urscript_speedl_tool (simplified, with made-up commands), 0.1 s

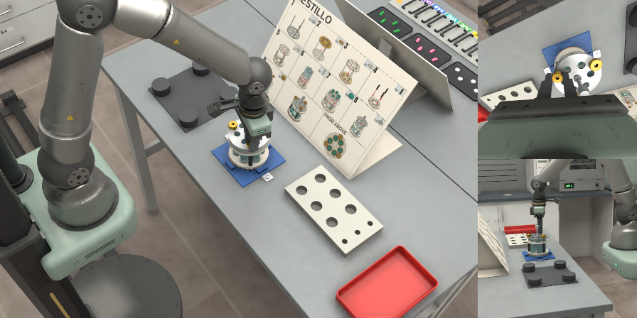R 28 1035 799, 0 100 0, -36 0 93, 21. Base. Camera 2004, 0 81 59, 100 0 0

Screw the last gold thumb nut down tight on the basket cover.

speedl(in_tool([0.000, 0.000, 0.000, 0.01, 0.00, -1.46]), a=5)
rq_move(172)
set_base([0.000, 0.000, 0.00])
